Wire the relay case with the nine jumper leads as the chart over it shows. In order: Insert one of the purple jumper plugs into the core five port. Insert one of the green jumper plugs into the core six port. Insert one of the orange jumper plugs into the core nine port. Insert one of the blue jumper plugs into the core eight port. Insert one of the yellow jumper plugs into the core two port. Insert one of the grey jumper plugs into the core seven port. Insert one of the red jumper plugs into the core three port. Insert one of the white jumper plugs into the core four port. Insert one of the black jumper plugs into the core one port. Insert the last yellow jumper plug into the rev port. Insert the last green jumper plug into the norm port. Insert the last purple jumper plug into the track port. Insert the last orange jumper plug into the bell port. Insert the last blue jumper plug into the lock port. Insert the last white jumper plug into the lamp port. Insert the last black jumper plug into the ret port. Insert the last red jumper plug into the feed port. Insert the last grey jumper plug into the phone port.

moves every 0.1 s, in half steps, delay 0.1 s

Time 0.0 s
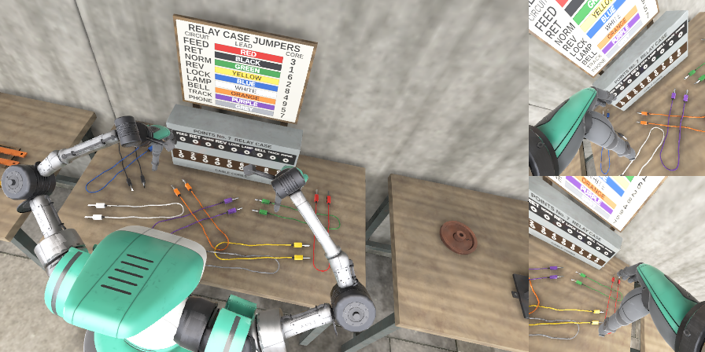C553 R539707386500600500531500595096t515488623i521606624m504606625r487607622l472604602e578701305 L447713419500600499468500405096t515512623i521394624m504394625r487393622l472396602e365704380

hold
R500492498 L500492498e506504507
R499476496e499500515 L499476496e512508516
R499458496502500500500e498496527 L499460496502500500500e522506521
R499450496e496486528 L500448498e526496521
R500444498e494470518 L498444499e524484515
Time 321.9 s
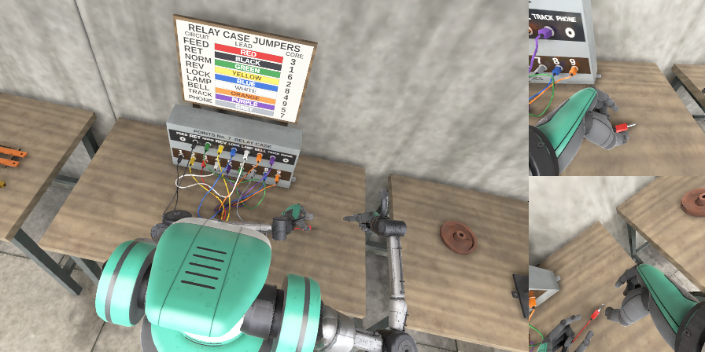C553 R610760399435567535574548546028t515517624i515576626m507544574r490540566l478539560e616740288 L576784403564577502505498400027t515483625i515424625m506457574r490460566l479461559e461751375

L498516502
hold
hold
L500500500
hold
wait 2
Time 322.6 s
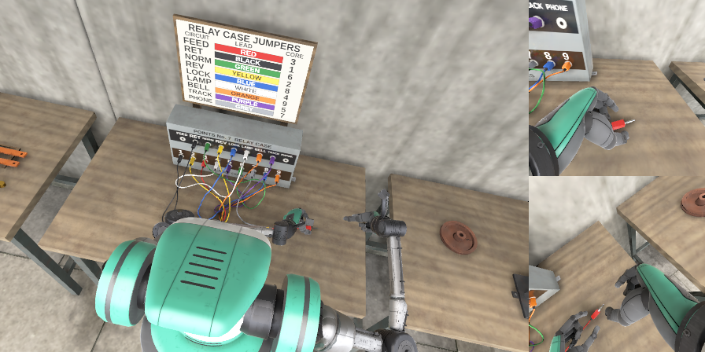C553 R610760399435567535574548546028t515517624i515576626m507544574r490540566l478539560e616740288 L577789403565576502504500400027t515483625i515424625m506457574r490460566l479461559e462750375

hold
hold
L498498500
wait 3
L497522509500502500500t500494500i500505500
L497542515500502502500t500488500i500511500
L497552515500502502500t500487500i500511500
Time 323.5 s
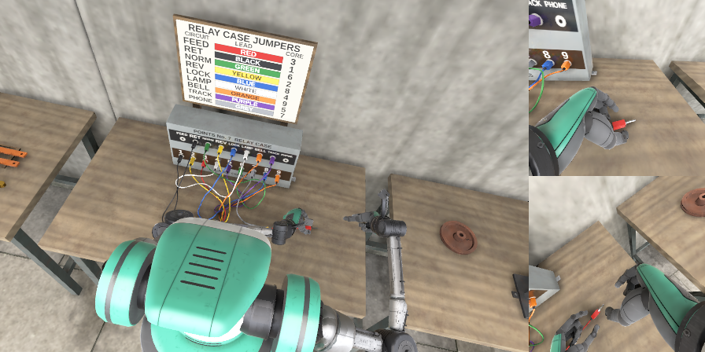C553 R610760399435567535574548546028t515517624i515576626m507544574r490540566l478539560e616740288 L577791404564576502503500400024t515480625i515426625m506457574r490460566l479461559e461751375

L499540506t500488500i500512500
L498526502t500498499i500502499
Lt501493498i501508498m500500499r500499499l500500499
Lt500497500i500504500m500499500r500499500l500500501
Lt500498501i500501501
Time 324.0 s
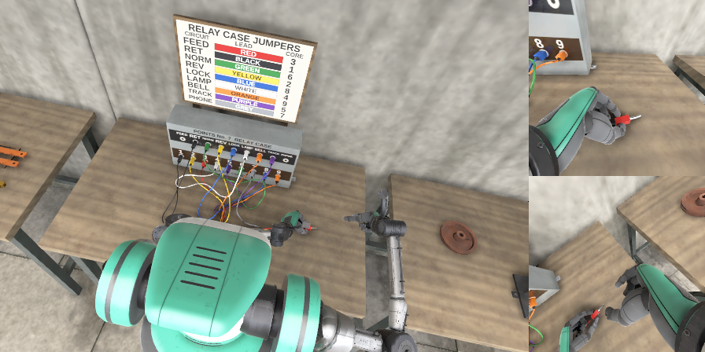C553 R610760399435567535574548546028t515517624i515576626m507544574r490540566l478539560e616740288 L576799405564577502502500400004t515467624i516439624m506457574r490460566l478461559e461753373

Lt500499500i500500499l501500500
Lt501491496i502508496m500500497r500500498l501500498
Lt502484493i503515494r500500497
Ll501500497
Lt501485495i502515495m500500497r500500497
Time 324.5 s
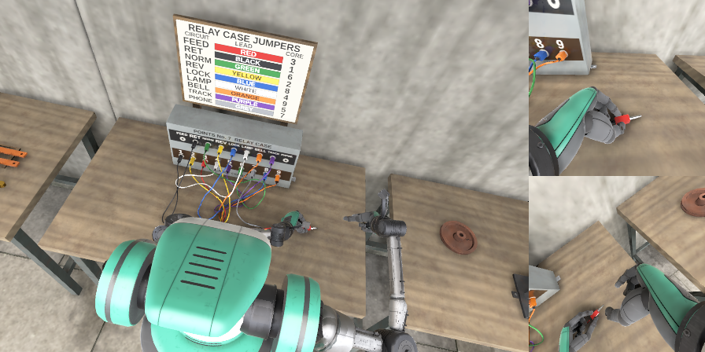C553 R610760399435567535574548546028t515517624i515576626m507544574r490540566l478539560e616740288 L576799405564577502503500400002t516465623i517440624m506456571r490459564l479461558e461753373

Lm500500497r500500497l500500498
Lm500500497l500500498
Lt502484495m500500497r500500497l500500498
L500494498
L498472498500498500500i502515494m500500497r500499497l500499498e498486511
L494444499498496500500e493478517
